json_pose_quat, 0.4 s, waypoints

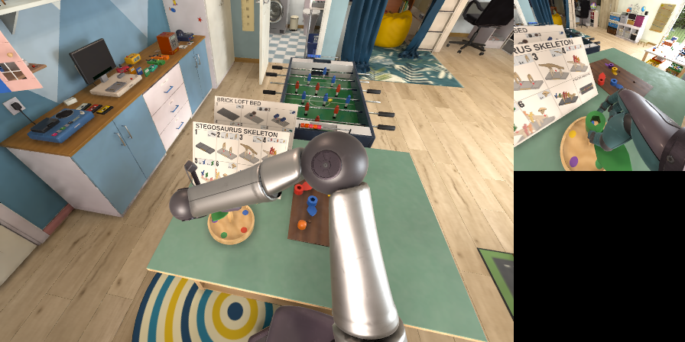R 379 422 205, 38 32 -87, 64 -77 0, 22, tips 16 21 124, 16 72 125, 6 45 63, -10 43 56, -22 42 51. Base. Camera 4 173 811, 63 24 -74, 36 -93 0
{"arm": {"position": [0.379, 0.422, 0.205], "rotation": [0.088, -0.909, -0.330, -0.239], "gripper": 0.022, "thumb": [0.016, 0.021, 0.124], "index": [0.016, 0.072, 0.125], "middle": [0.006, 0.045, 0.063], "ring": [-0.010, 0.043, 0.056], "little": [-0.022, 0.042, 0.051]}, "base": [0.000, 0.000, 0.000]}

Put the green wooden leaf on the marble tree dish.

{"arm": {"position": [0.387, 0.429, 0.104], "rotation": [0.090, -0.908, -0.334, -0.235], "gripper": 0.007, "thumb": [0.016, 0.043, 0.118], "index": [0.018, 0.049, 0.119], "ring": [-0.011, 0.042, 0.056], "little": [-0.021, 0.041, 0.052]}}
